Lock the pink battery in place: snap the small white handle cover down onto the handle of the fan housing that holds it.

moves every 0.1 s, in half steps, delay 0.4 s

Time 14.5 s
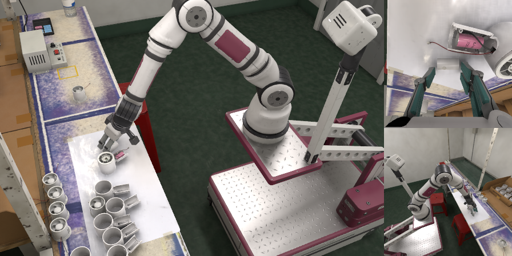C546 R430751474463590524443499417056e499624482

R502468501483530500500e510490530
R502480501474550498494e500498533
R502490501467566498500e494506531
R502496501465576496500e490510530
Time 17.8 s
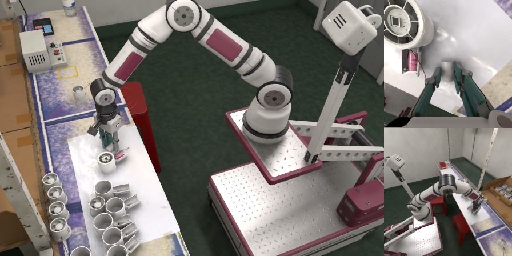C546 R431753473500600500417500557027e493632495

R509460492500480500500
hold
hold
hold
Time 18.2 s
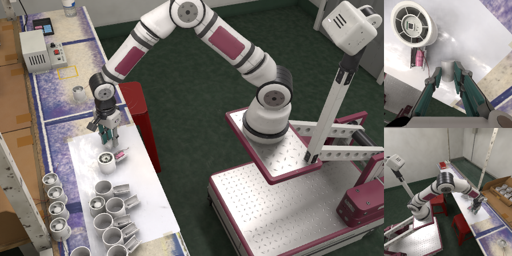C546 R431746472500600500415500552027e496628495

hold
hold
R504492498500478500500
R505490494500454500500e501502518
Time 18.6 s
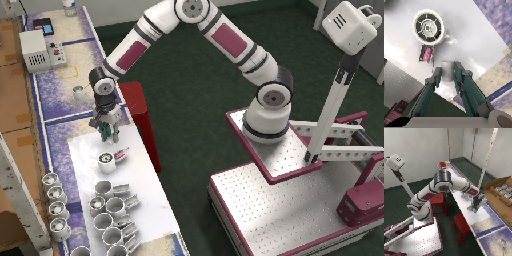C546 R432741471500600500411500545027e498626495

R507486490500430500500e501502526
R511486488500414500500e502502527
R512484487502408501500e504502525
R511486486500408500500e501506526
R511486486500406500500e500508527
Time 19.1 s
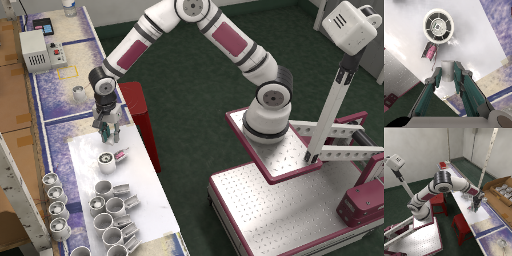C546 R433740470500600500401500514027e498626499

R512488484500406500500e498510526
R512488484500406500500e499510524
R512488484500408500500e498510523
R512488484500406500500e496512525
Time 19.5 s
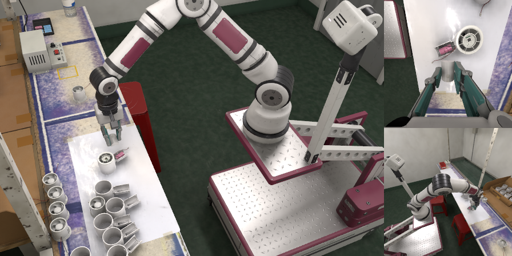C546 R435737467500600500415500447027e498627504

R514490485500406500500e495514524
R512492484500406500500e495518524
R513492482500408500500e493518522
R512496484500412500500e492520521
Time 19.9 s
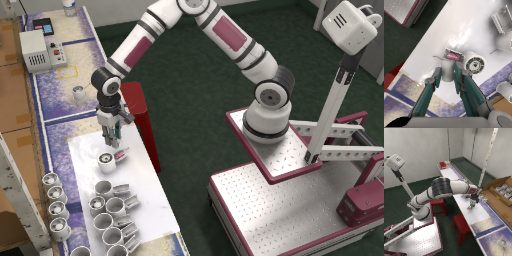C546 R438735463500600500471500404027e498629509

R511498488502420501500e491520518
R509502492500438500500
R505502494500456500500
R501500498500478500500
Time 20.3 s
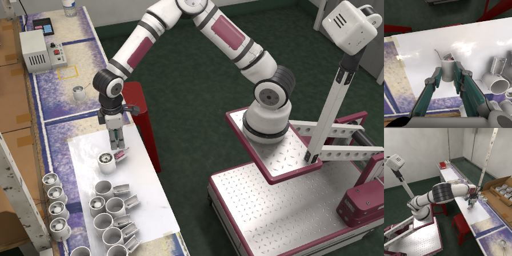C546 R440735460500600500532500405027e497632513

hold
R502496501
hold
hold
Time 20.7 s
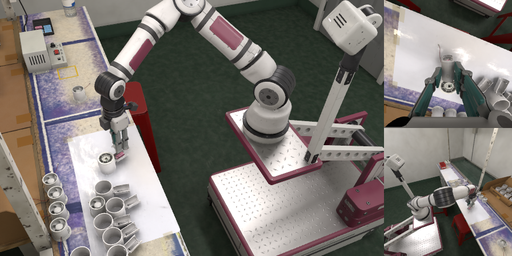C546 R441736459500600500568500427027e495636516

hold
R503512500500498500500
R501528498
R500534500
R501528498499500502500
R503520500
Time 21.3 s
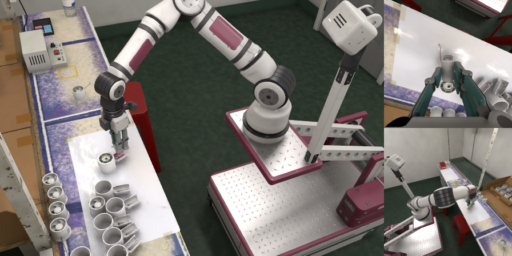C546 R441737459501600500568500427027e495637516

R502512501500498503500
R503508502495498506500e504504515
R506506505490500510500e511500526
R507504508488500513500e519492532
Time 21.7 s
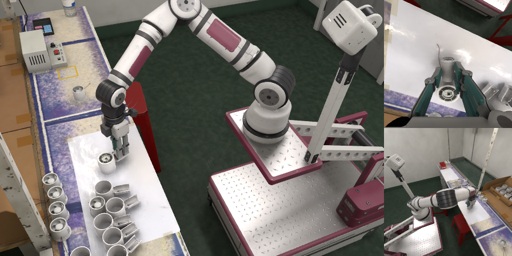C546 R441743458500600500569500427027e493639516

R508502506486500515500
R506504505486500515500
R506504505488500513500
R503506502
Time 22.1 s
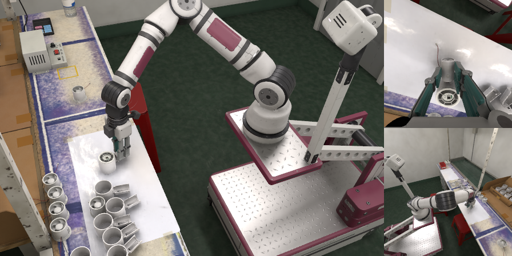C546 R441746459495600495569500428027e493640518

R502510501
R501512498
R500516500
hold
